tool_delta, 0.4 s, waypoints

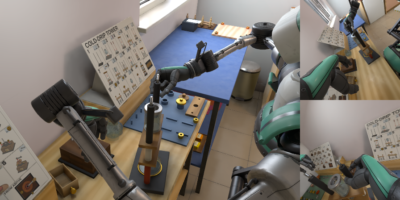R 48 479 774, -44 44 -78, -87 -1 49, 10, tips 15 30 125, 15 65 125, 7 44 67, -10 42 59, -22 40 54. L -117 465 494, 0 100 0, -19 0 -98, 66, tips 15 -6 124, 24 -86 125, 6 -87 126, -10 -40 66, -21 -39 60. Base. Camera 1565, 2 55 83, 100 -4 0

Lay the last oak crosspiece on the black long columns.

R519500477500500500510t500493500i500506500m500499504r500498503l501499504 L500500500t500500500i500500500m500500500r500500500l500500500 B500500500
